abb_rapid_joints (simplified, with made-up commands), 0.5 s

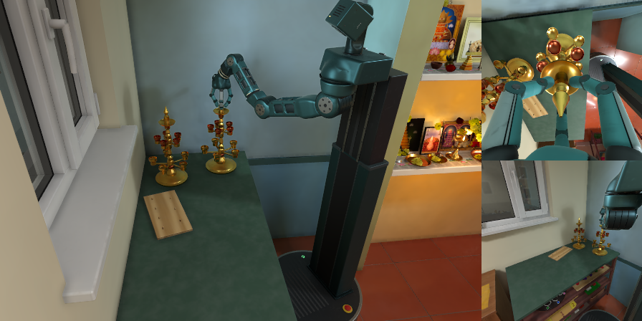R joints 72 63 72 11 -96 168, 287 -562 363, 0 0 -100, -58 81 0, 30, tips 0 -23 152, 20 12 152, -20 11 151. Torso joints 680. Base. Camera 947 925 1019, -40 -76 -51, -89 45 3
MoveAbsJ [71.8,63.4,71.7,11.2,-96.2,167.5], v10, fine, tool0;
g_MoveTo 29.7;
Set_thumb [0.0,-23.5,151.6];
Set_index [20.3,11.7,152.1];
Set_middle [-19.6,11.3,151.5];
Set_torso [680.1];
Set_base [0.0,0.0,0.0];

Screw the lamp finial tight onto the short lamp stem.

MoveAbsJ [73.3,64.3,69.3,19.0,-97.2,158.3], v80, fine, tool0;
g_MoveTo 32.9;
Set_thumb [0.0,-24.6,152.7];
Set_index [20.7,11.8,152.1];
Set_middle [-21.4,12.2,152.4];
Set_base [0.1,0.0,0.0];
